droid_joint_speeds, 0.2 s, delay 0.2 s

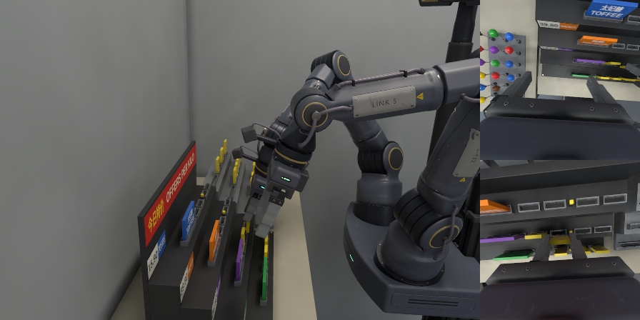R joints -36 43 11 92 -46 54 71, 466 77 147, 34 -1 -94, -1 -100 0, 35. L joints 19 -3 12 102 -18 59 -5, 424 333 274, 34 0 -94, 0 -100 0, 107. Torso joints 473. Base. Camera 421 1008 620, 7 -94 -33, -100 -8 2

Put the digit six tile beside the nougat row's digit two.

[0.00, 0.02, -0.01, -0.01, -0.01, -0.01, 0.00, 0.75, 0.00, 0.00, 0.00, 0.00, 0.00, 0.00, 0.00, 0.03, 0.000, 0.000, 0.000, 0.00]
